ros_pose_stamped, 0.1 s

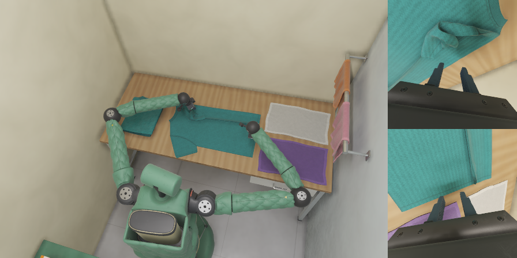R 649 -502 927, 39 -5 -92, 91 -12 40, 38. L 839 -43 943, 39 -18 -90, 80 56 23, 41. Base. Camera -448 -414 2698, 52 16 -84, 15 -98 -10
right_pose: {position: {x: 0.6494, y: -0.5023, z: 0.9274}, orientation: {x: 0.736, y: 0.646, z: 0.133, w: 0.152}}
right_gripper: {position: 0.0375}
left_pose: {position: {x: 0.8395, y: -0.0429, z: 0.9427}, orientation: {x: 0.470, y: 0.855, z: 0.014, w: 0.219}}
left_gripper: {position: 0.0409}
base: {forward: 0.0000, left: 0.0000, turn_left: 0.000}

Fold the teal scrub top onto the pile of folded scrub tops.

right_pose: {position: {x: 0.6355, y: -0.4990, z: 0.9266}, orientation: {x: 0.739, y: 0.649, z: 0.118, w: 0.135}}
left_pose: {position: {x: 0.8510, y: -0.0450, z: 0.9388}, orientation: {x: 0.530, y: 0.828, z: 0.023, w: 0.179}}
